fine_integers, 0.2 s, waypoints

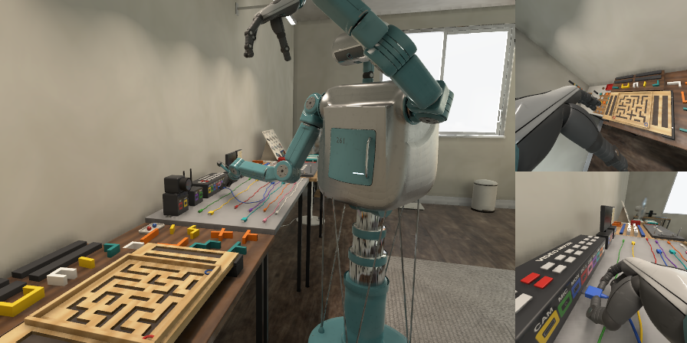R 241 -748 33, 36 -50 -79, -79 -61 2, 6, tips 21 30 108, 21 59 110, 6 45 63. L 559 99 574, 0 0 -100, -100 0 0, 96, tips 15 12 123, 21 -106 124, 4 -106 125. Base. Camera 1066 794 436, -55 -81 -18, -83 56 0
24114,-74806,3273,24388,-11877,8285,629,2065,3022,10800,2056,5852,11048,637,4451,6267,55872,9915,57386,22198,-22202,-6,9600,1520,1198,12310,2117,-10566,12424,410,-10620,12530,0,0,0

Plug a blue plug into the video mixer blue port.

24494,-75309,3273,24620,-11904,7990,0,2070,4160,10177,2084,4340,10119,639,4460,6270,55881,9901,57381,22197,-22202,-8,9600,1520,1198,12310,2117,-10566,12424,410,-10620,12530,-2,-1,0
